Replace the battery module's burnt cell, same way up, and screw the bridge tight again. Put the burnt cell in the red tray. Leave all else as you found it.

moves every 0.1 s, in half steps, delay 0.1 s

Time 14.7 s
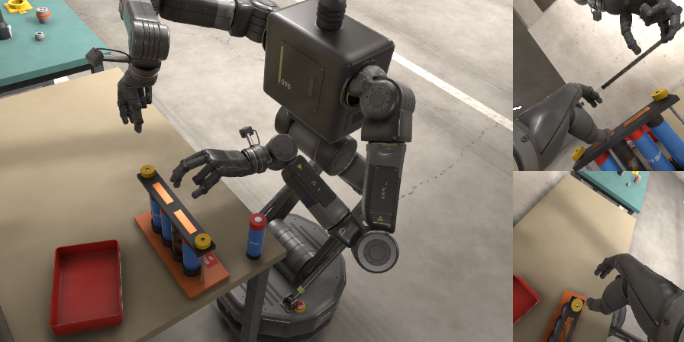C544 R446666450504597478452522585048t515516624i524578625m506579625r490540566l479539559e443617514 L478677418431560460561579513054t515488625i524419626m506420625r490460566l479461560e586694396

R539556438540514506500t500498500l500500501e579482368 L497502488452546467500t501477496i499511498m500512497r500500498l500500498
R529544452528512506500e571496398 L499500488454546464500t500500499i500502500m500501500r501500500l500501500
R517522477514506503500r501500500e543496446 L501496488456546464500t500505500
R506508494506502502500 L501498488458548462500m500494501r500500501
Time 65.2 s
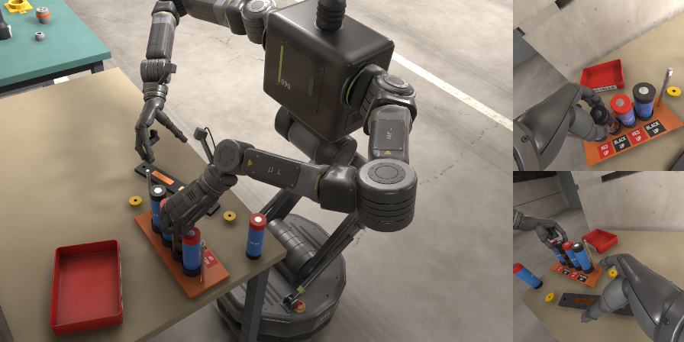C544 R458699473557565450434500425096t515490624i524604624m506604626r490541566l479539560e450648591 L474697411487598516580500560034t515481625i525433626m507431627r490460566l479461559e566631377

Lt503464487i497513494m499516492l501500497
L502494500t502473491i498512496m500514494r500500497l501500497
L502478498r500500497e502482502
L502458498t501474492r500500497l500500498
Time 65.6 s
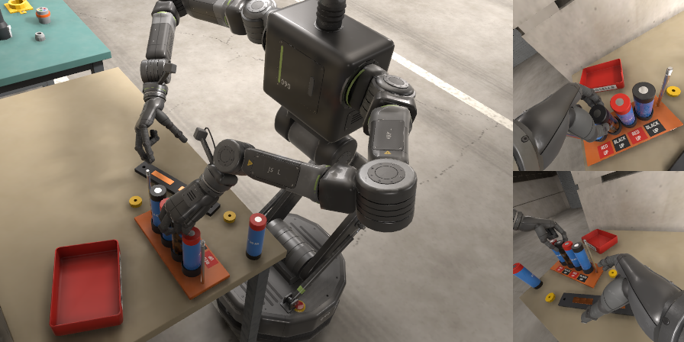C544 R458699473557565450434500425096t515490624i524604624m506604626r490541566l479539560e450648591 L474697411488598516580500560032t516478624i524431625m506431625r490460562l479461556e566630377

L502444500t502470490i498514496m500517493r500500497l500500498
R506498498 L502436502t502466488i498516495m499519492l500499498
R523496481 L502416500t503462485i498518494m499520491r500499497l500499498
R546494459 L502398500l500499498e514448507
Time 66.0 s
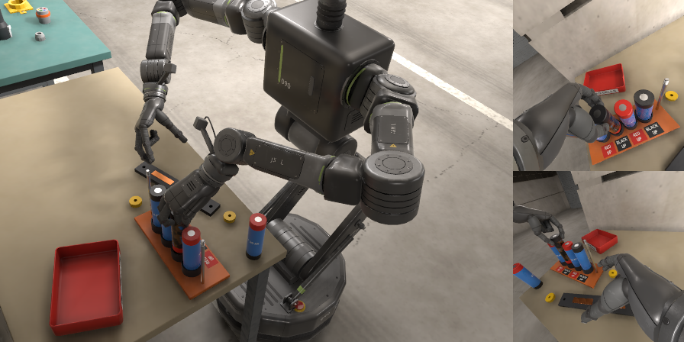C544 R458699473557565450434500425096t515490624i524604624m506604626r490541566l479539560e450648591 L474688411488598516580500560032t516478624i524432625m506431625r490460559l479460553e567625378

R569492438500502500500 L502390500e513442511
R580492426500504500500 L500388498r499499499l500499499e511444513
R584490419 L490396493
R582488419498504500500 L473414483
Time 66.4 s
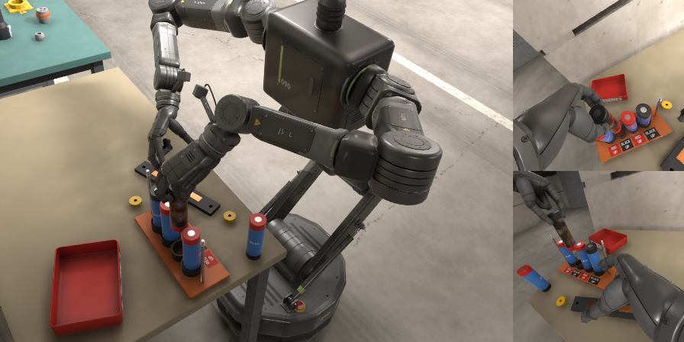C544 R473698460557565449433501426096t515490624i524604624m506604626r490541566l479539560e445660576 L474665411488598516580500560031t515477624i525432625m506431625r490458557l478459551e570613380

R584490419498504500500 L448466473m500521491r500499499
R586492419e495572380 L426512460
R584492419500504500500e503562374 L413542455
R580490422e513554375 L413544453
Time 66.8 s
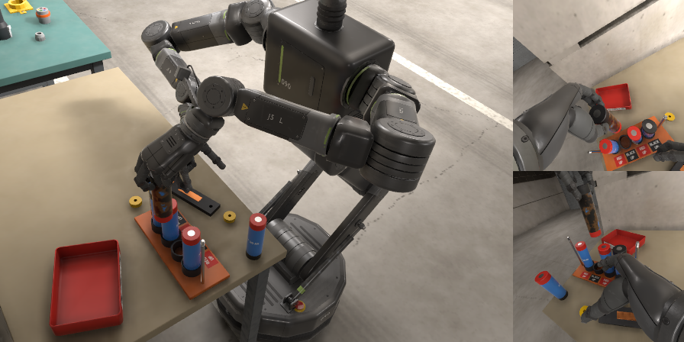C544 R489696443556564448432500427096t515490624i524604624m506604626r490541566l479539560e444675553 L462661404488598517580499560031t515478624i525432625m507431625r490458556l478459551e560614383

R571492436e518542395 L415544455
R556494453498502500500e518530421 L416544457
R531496476e512516457 L414544457
L412544457
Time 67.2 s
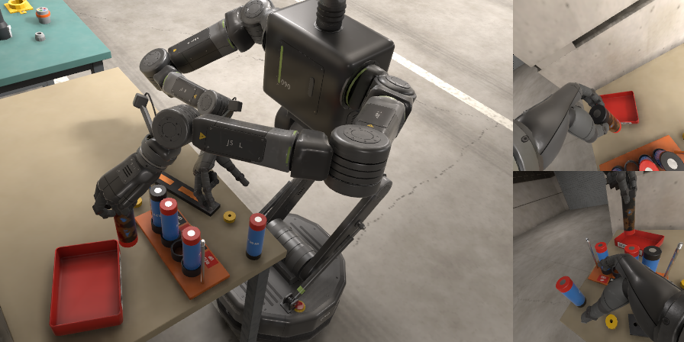C544 R502695431555564447430500428096t515490624i524604624m506604626r490541566l479539560e447682536 L444671395488598517580499560031t515478624i525432625m507431625r490458556l478459551e546622387

L416546459
L424548462
L448550473e444540539
L475546487
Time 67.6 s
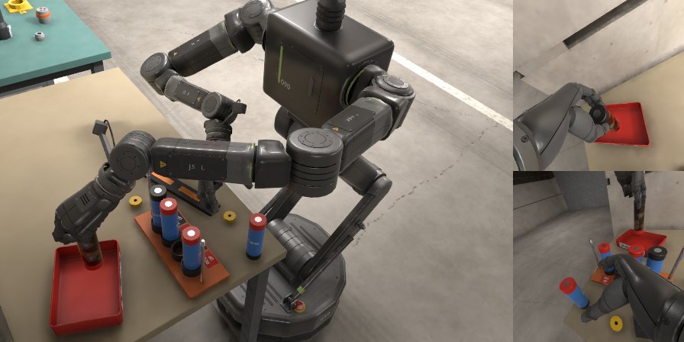C544 R502695431555564446430500428096t515490624i524604624m506604626r490541566l479539560e447682536 L428681386488598517580499560031t515478624i525432625m507430625r490458556l478459551e532631395

L494528496
hold
L502496500
hold
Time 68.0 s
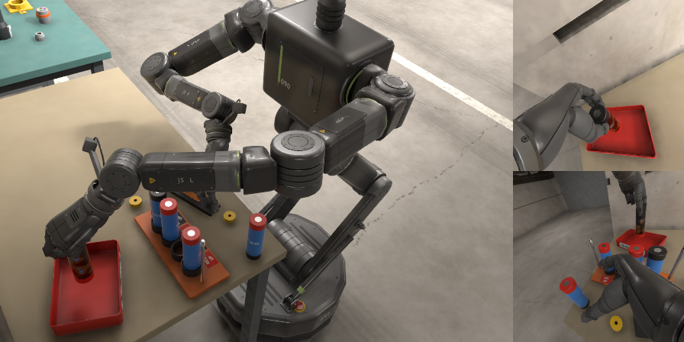C544 R503695431555564446430500428096t515490624i524604624m506604626r490541566l479539560e447682536 L426686385488598517580500560031t515478624i525432625m507431625r490458556l478459551e531633396

hold
hold
hold
L502494502
hold
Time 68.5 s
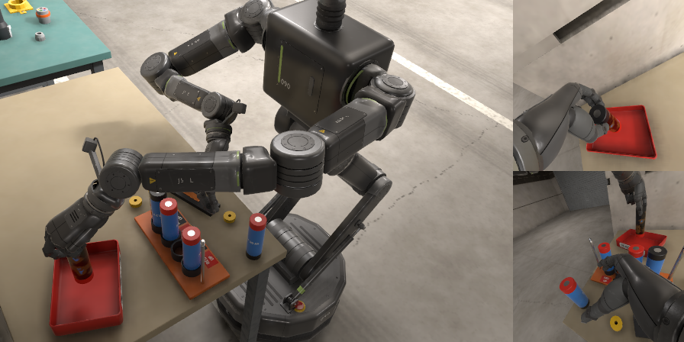C544 R502695431555564446430500428096t515490624i524604624m506604626r490541566l479539560e447682536 L426687385488598516580500560031t515478624i525432625m507431625r490458556l478459551e531633396

hold
L504514502
L504536502
L504552502
L502548502
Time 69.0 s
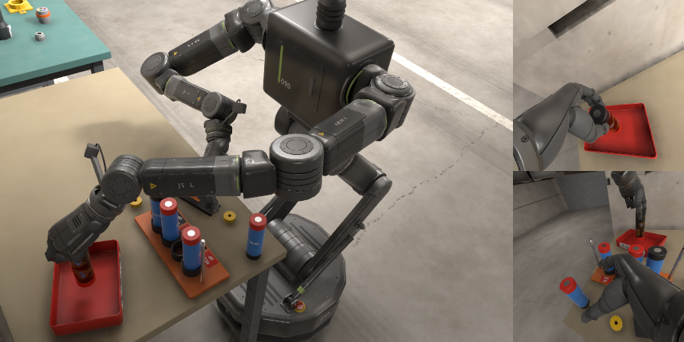C544 R502695431555564446430500428096t515490624i524604624m506604626r490541566l479539560e447682536 L426693385488598516580500560031t515478624i525432625m507431625r490458556l478459551e530637396

L502536502
L502520500
L502506500
hold
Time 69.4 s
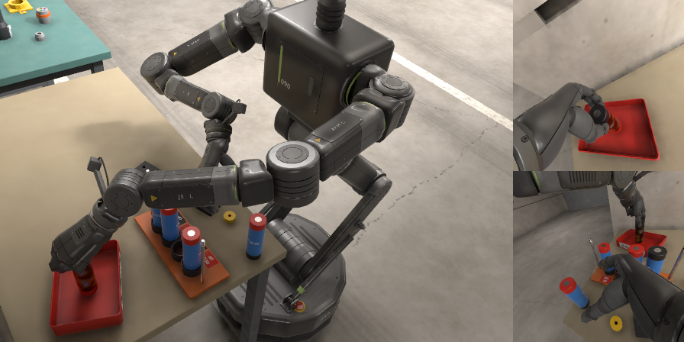C544 R502695431555564446430500428096t515490624i524604624m506604626r490541566l479539560e447682536 L426699385488598517580500560031t515478624i525432625m507431625r490458556l478459551e530640397

Lt505463485m499521490
hold
hold
R515512489t500508501i500491501m500495500 L502498502t501480495i498509498m499511496
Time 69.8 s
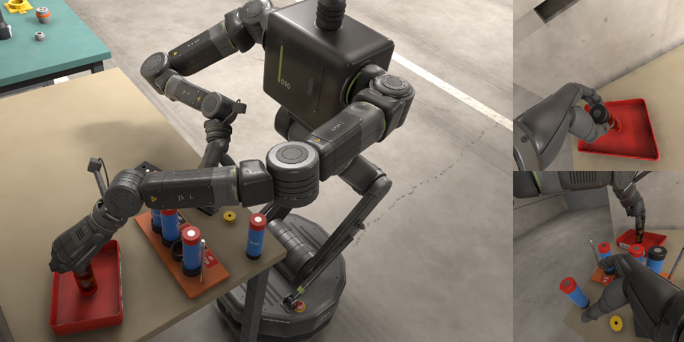C544 R502695431555564446430500428096t515490624i524604624m506604626r490541566l479539560e447682536 L426699385488598516580500560031t517478624i525432625m507431625r490458556l478459551e530640397

R529528476t500513501i500486501m500490500 L502500502t499500500i499500500m499500500
R542544464t500513500i500487500m500489499 Lt499501500i500499500m500499500
R548552455t500510500i500489500m500489500 L504498500t499501500i500499500m500498500
R550554453t500511500i500488500m500488500e541540452 Lt500501500i500498500m500498500
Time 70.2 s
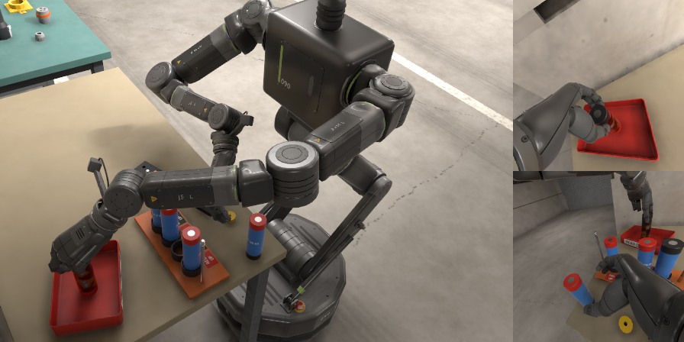C544 R510703424555564447430500428070t515505624i524588625m506591625r490541566l479539560e454689529 L426700385487598516580500560036t516480624i525430625m507429625r490458556l478459551e530641397

R546550457t500513500i500488500m500488500e540532456 L502492502t500502500i500498500m500498500
R538542466t500511500i500488500m500488500 L502466502t499507500i500491500m500493500r500500503l500501501
R529530474t500510500i500488500m500488500 L506438504500500502500t499511500i499485500m500488500r500501504l501502505e508462492
R517516487t500509500i500488500m500488500 L527416509500496508500t499514500i499483500m500484500r500503504l500501504
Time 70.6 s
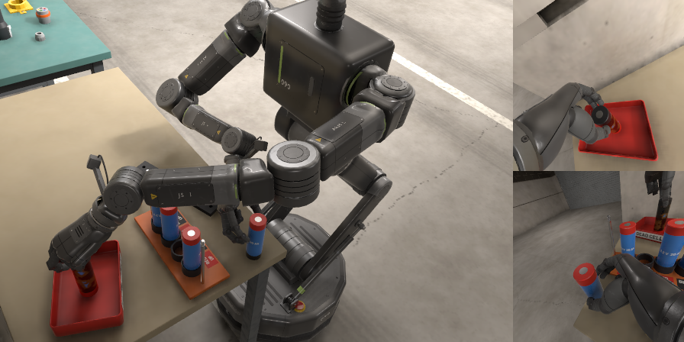C544 R517712416555564447430500428041t515518625i524572626m506575625r490541566l479539560e461695522 L426694385487598517580500560052t515487624i525421625m507421626r490458559l478460553e531637396

Rt500498500m500488500 L551410517501492516500t500515500i499484500m500484500r500501505l500501502
Rt500504499i499497499m500499499 L571408522503490524500r500501505l500500502
Rt501518495i498494497m500496497r500500498l500500498 L582412528505490526500r500500504
Rt503532491i498490496m500492496r500500497 L584416528506490528500
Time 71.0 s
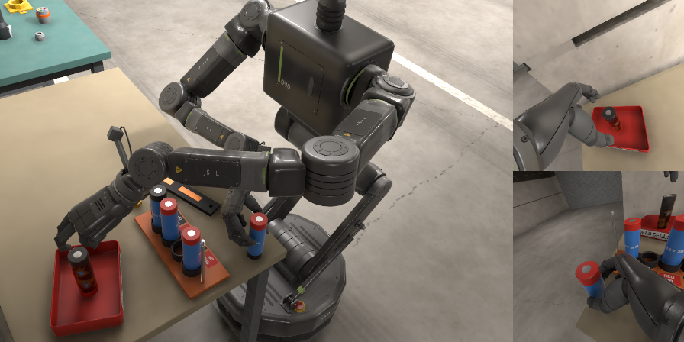C544 R518713416555564447430500428034t515520624i524567625m506570625r490541565l479539559e462695521 L438676389472595517575511565082t515502624i524405625m507405626r490460565l478460556e548626385

Rt503532490i498486496m500488496r500500497l501500497 L584418530506488528500r500500501l501500502e598470461
Ri498484496m500485495r500500497 L582418530506488528500m499500500r500500501e597474471
R498494502r500500497l501501497 L582416530508490528500l500500502
R500468502r500500497 L582418528507490526500
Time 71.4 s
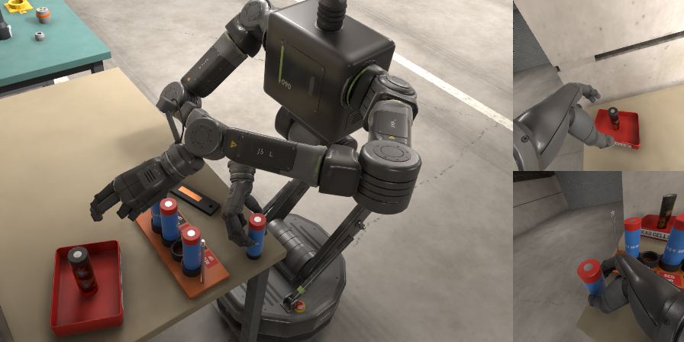C544 R518713416555564447430500428032t515522624i524567625m507570625r490540561l479540556e462695521 L454659394452586517566523572083t515502624i524405625m506405626r490460566l479460559e568621378

R496438500502504496500r500500497l500500498 L580418528507490526500
R482416499505516482500r500501497l500500498e487478477 L580418530508490528500
R464418498508530466500e493484480 L578420530508490528500
R454432497511538451500m499485495r500501498l500501498e501496488 L565432524507492522500
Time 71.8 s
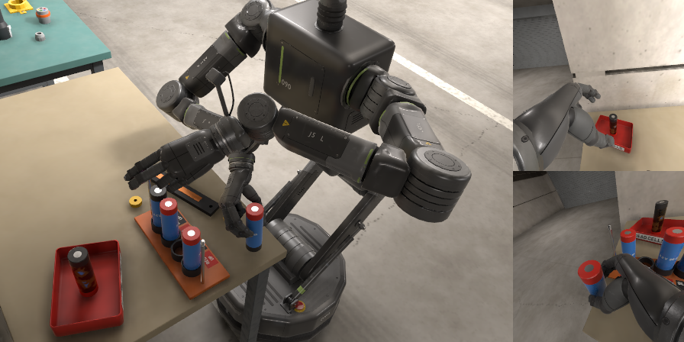C544 R515700415556559443424511437032t514522624i524567625m507570625r490541558l479540553e460692518 L469643400435574517555531578083t515502624i524405625m506405626r490460566l478460559e585621376

R448448495515542445500e510506493 L547448519505494516500
R446458495517540441500e510506493 L525470511
R444460493517538439500i498484495r500501499l500501499e508504494
R444460493517534437500e506502492 L500498502500500500500
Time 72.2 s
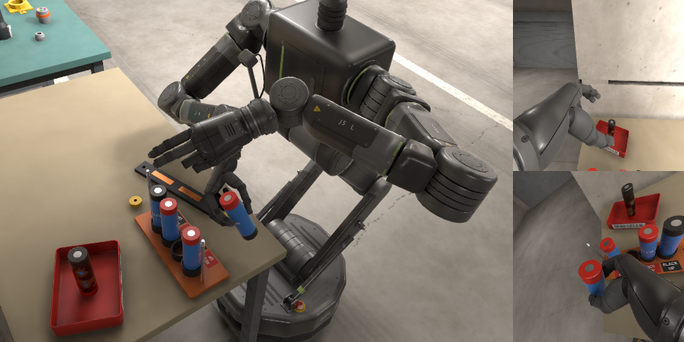C544 R504690413560543432422550462032t514522624i524567625m506571625r490542557l478541551e462693517 L476636402430569516551533580083t515502624i524405625m506405626r490460566l478460559e591621377

R446460493517530435500e505500490
R446460493516528433500e503498488
R448460493518524433500
R448460493518520433500
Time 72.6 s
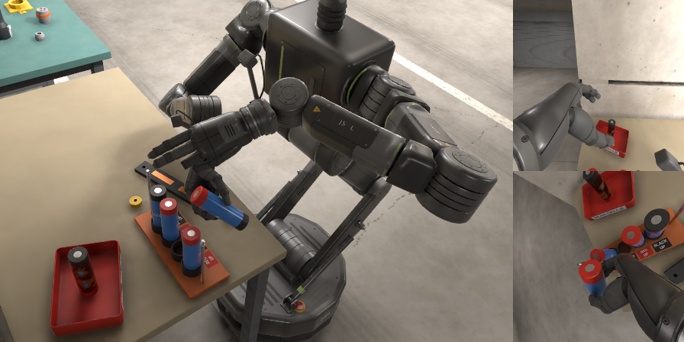C544 R493682410561523424448584485032t514522624i524567625m506571625r490542556l478542551e462693514 L476636402430569516551533580083t515502624i524405625m506405626r490460566l478460559e591621377

R448460493516516433500
R446462493516512431500
R448460493516508429500e497484480
R450460493518504429500e477468487
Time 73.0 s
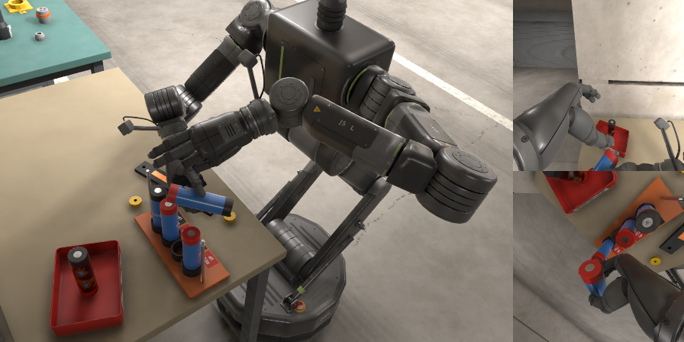C544 R482674408560503420494600500032t514523624i524568625m506571625r490542556l478542551e463691510 L476636402430569516551533580083t515502624i524405625m506405626r490460566l478460559e591621377

R449460491516502429500t505529491m499484494r499501500e462454496
R447462491516498429500e458448498
R448460493516494427500e462444494
R448460493516490427500e471444484
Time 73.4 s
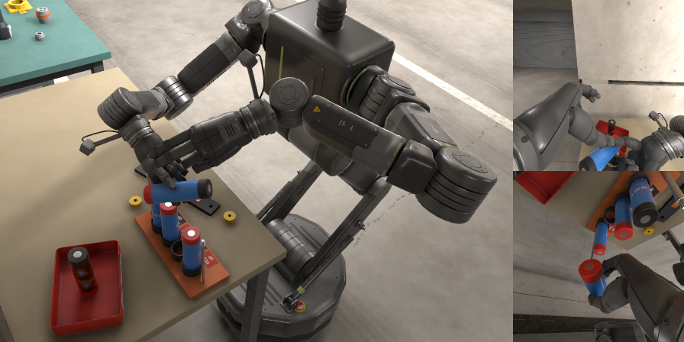C544 R473667406558486420536593511032t516522624i524568625m505570625r490543556l478542551e457684510 L476636402430569516551533580083t515502624i524405625m506405626r490460566l478460559e591621377

R448458493514488429500e490450466 L502496504
R454462493513486435500e505456450
R462464492509486443500
R478478497504490466500
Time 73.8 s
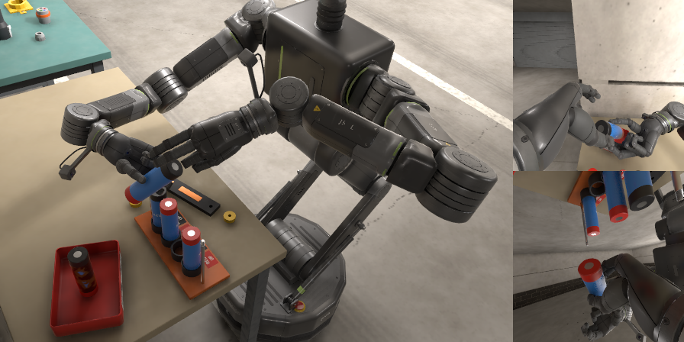C544 R461658404553466423576560525032t517522624i524568625m505570625r490543556l478542551e455672501 L476636402430569516551533580083t515502624i524405625m506405626r490460566l478460559e591621377

R492490500501496486500t500529491m500486495
hold
hold
hold
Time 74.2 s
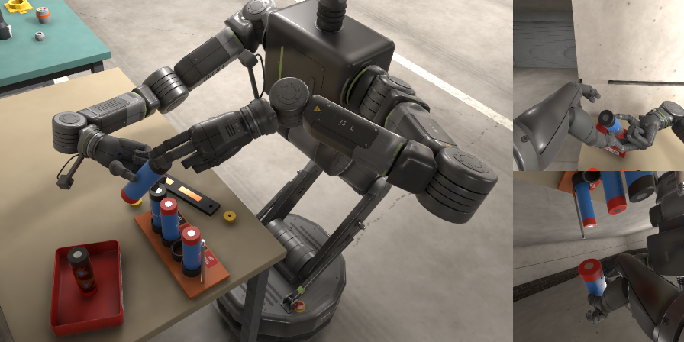C544 R460657403553463424579555527032t516522624i524568625m505570625r490543556l478542551e456670499 L476636402430569516551533580083t515502624i524405625m506405626r490460566l478460559e591621377

hold
R500496504
R500496506 L498498504
hold
R500496506
hold
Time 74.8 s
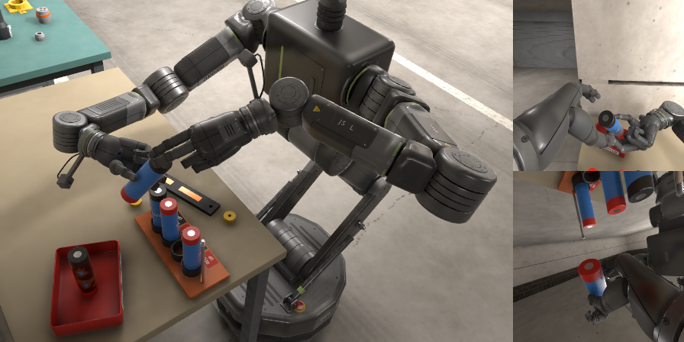C544 R460657404553463423579555527032t516522624i524568625m505570625r490543556l478542551e455671499 L475636402430569516551533580083t515502624i524405625m506405626r490460566l478460559e591621377

Rt499529491
L498500504502500500500t500497500i500503500m500502500
L486512503506504496500t500491500i500509500m500508500
L472524500508506494500t500488500i500512500m500511500
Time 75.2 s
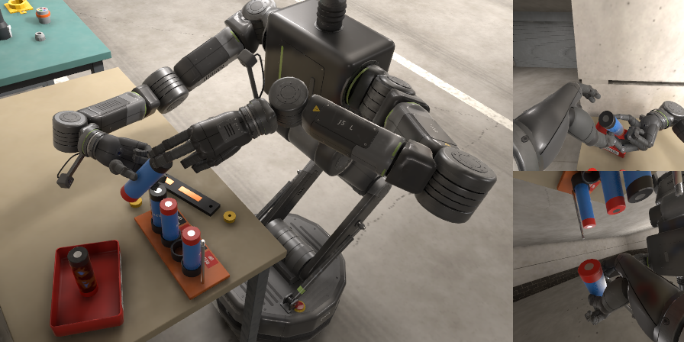C544 R460657404553463423579555527032t515522624i524568625m505570625r490543556l478542551e455671500 L475636402430569517551532580079t515500624i524407625m506406626r490460566l478460559e590621376

L468532502506506494500t500488500i500512500m500512500
R500496502 L472532506t500489500i500512500m500512500
L478528507t500489500i500512500m500512500e478504499
L484524507500500500500t500490500i500512500m500513500
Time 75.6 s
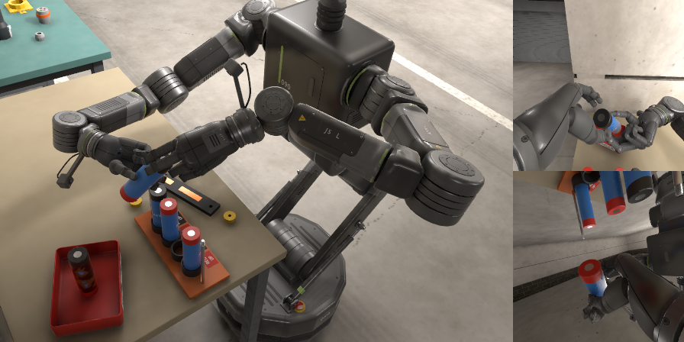C544 R460657404553463423579555527032t514522624i524568625m505571625r490543556l478542551e455671499 L469643402433571522555527579048t515485624i524423625m506422626r490460566l478460559e585623376

L492512504t500491500i500512500m500513500
L496504504t500499500i499501500m500501499
Lt501482495i499505497m500506496r500500498l501500499
Lt503465488i498513495m500513493r500500497l501500497
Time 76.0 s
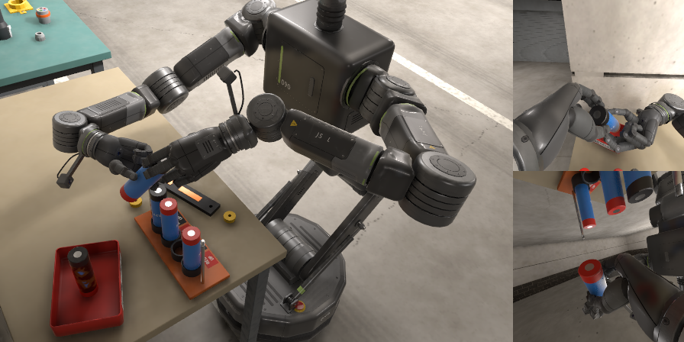C544 R460657404552463423579555527032t515522624i524568625m505571625r490543556l478542551e455671499 L467645402433571522555527579035t515481625i524432626m506430626r490460566l478460559e584623376

Lt504459483i498518494m499518492r500500497
Lt503468489i498515496m499515494r500500497l501500498
Lt502472491i498513496m500514495r500500497l501499498
Lt502468489i498516495m500516494r500500497l500500498
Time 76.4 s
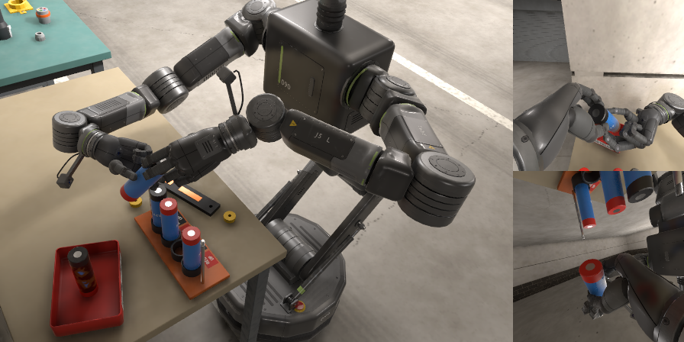C544 R460657404552463423579555527032t515522624i524568625m505570625r490543556l478542551e455671499 L467646402433571522555527579032t516477624i524432625m505430625r490460562l479460556e584623376

L500498502t503464486i497518494m500518493r500500497l500500498
R502498504t500515497i499491498m500492498 Lt503462485i497519494m500519492r500499497l500500498
R500498506t501500500i500499500m500499500 Ll500499498
Rt500499500i500501500m500501500 Lt503465486i498517494m500517493r500499498l500499498
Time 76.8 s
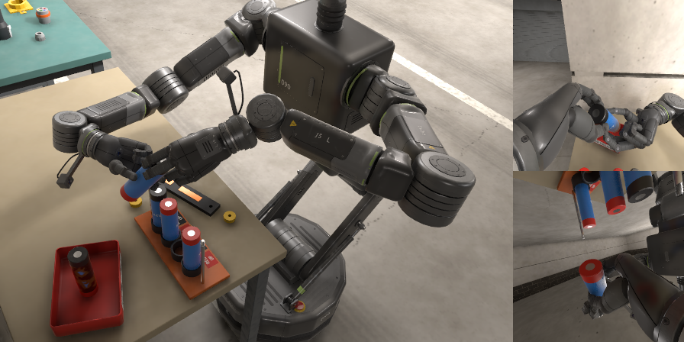C544 R460657404553463423579555527034t516521624i524568626m505571625r490543556l478542551e455671499 L467646402433571522555527579032t516477624i523432625m506430625r490459558l479460553e584623376

Rt499499500i500502500m500502500 Lt502473491i498513496m500514495r500499498l500499498
Rt499499500i500502500m500502500 Lt501474492m500513495
Rt499498500i499502500m500502500 Lr499499499l500499499
R491504517t500493500i499509499m500508500r500498503l500499503 Lr499498499
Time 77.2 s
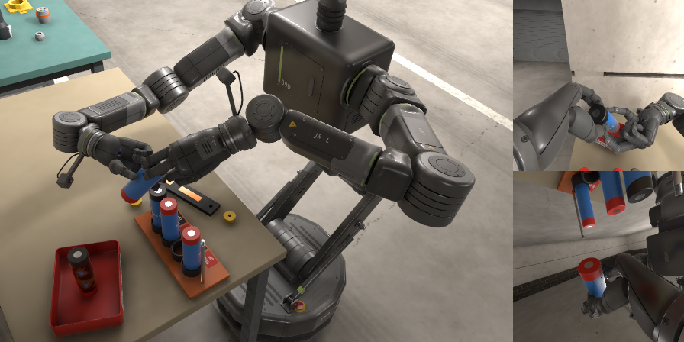C544 R460657404553463424579555527038t516519624i525572626m505573625r490543556l478542551e455671500 L467646402433571522555527579032t515478624i523432625m506430625r490459556l478459551e583623376

R478514535t500488500i499516499m500513500r501497504e482502531
R465524554t500485500i499522498m501516500r501497504l501498506e474508545
R459528564500500502500i500513500r500499505l501499503
R461528564497504516500i500503500m501505500r500500504l500500503 L505498510495504490500
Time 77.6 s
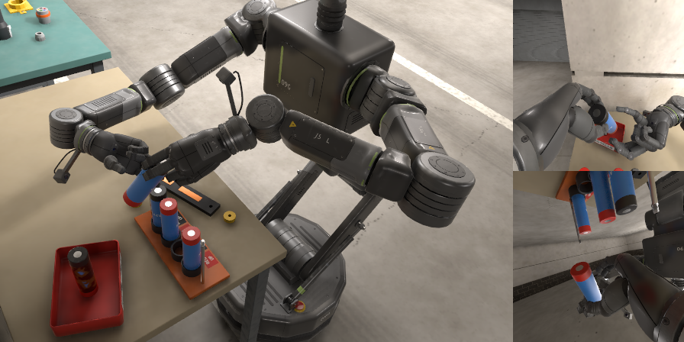C544 R453662413553463423579556527073t515504624i523594625m506590626r490539562l478540556e451673507 L467646402433571522555527579032t514478624i523432625m506430625r490457556l478458551e583623376

R469524556492510540500r500501503l500500502 L511506517491510474500
R478522545489512559500r500500502 L515514525484516459500
R484518537488510567500r500500502 L516520531481520451500
R486516531486508569500l501500501 L516524533483522447500
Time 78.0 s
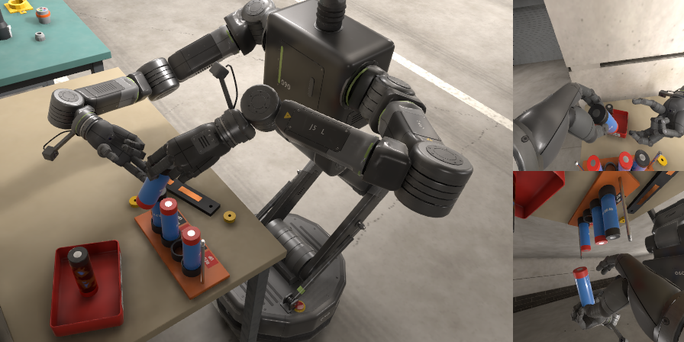C544 R448667422557477421556581517075t515502624i523592625m507591626r490540565l478540558e446674521 L470650406455587520568519571032t514478624i523432625m506430625r490457556l478458551e579617378

R487516527484506571500 L516530531485524447500
R488518529484502571500e491502549 L513534525490520456500e459472516
R488520531482498573500l500499501 L509538516494512472500e470486510
R488520533482496571500 L506532508497506488500
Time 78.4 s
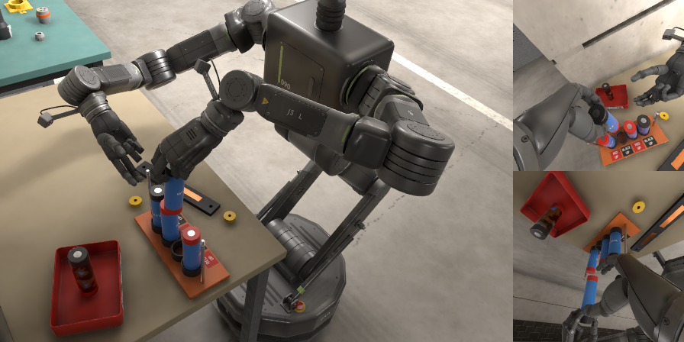C544 R446672427562495421516599507075t515502624i523592625m507591626r490540566l479540559e444674529 L474657411484597517579502561032t514478624i523432625m506430625r490457556l478458551e572611380

R488522535482492571500
R488524535482490569500
R488526537482486569500
R486526539482482567500
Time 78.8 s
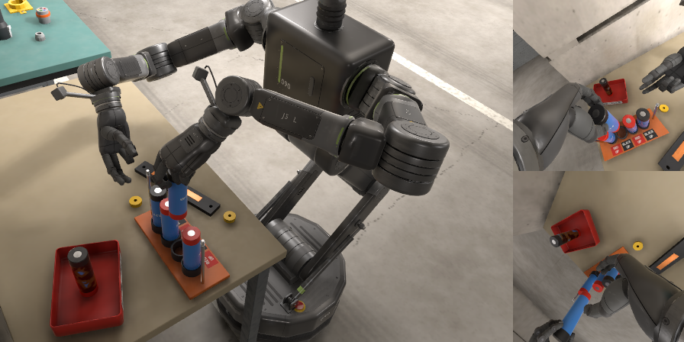C544 R443678434563519425461592491075t515502624i523592625m507591626r490540566l479539560e443676543 L474661411488598517580500560032t514478624i523432625m506430625r490457556l478458551e571612381

R486526539482478567500
R486528539482476565500
R488528539482472565500
R488530539481468563500
